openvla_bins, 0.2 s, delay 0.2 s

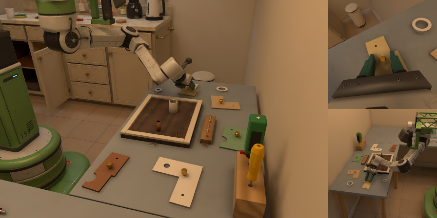R 131 -122 1326, 43 29 86, 82 28 -50, 42. Base. Camera 560, 0 -88 -48

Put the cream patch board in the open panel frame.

128 129 128 128 128 128 3 128 128 128
